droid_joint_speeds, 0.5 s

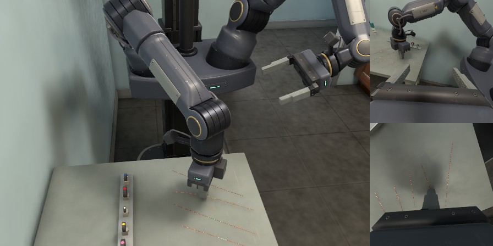R joints -6 65 11 57 147 -66 148, 624 -93 866, 1 0 -100, -85 53 -1, 0. L joints 11 32 -7 98 50 80 55, 452 133 1038, -4 -94 -34, -99 0 14, 110. Torso joints 522. Camera 1116 -245 1494, -76 16 -63, 20 98 1

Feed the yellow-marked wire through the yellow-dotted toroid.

[0.07, -0.16, -0.01, 0.13, -0.27, 0.28, -0.41, 1.00, 0.00, 0.00, 0.00, 0.00, 0.00, 0.00, 0.00, 0.00, 0.000]
